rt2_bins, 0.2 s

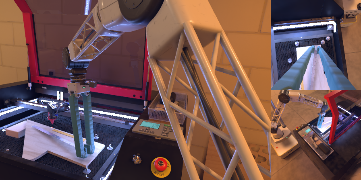R 572 646 813, -7 -16 -98, -97 24 3, 14. Camera -49 258 1280, 93 27 -24, 29 -95 7

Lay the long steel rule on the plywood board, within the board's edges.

0 128 129 127 128 128 128 255
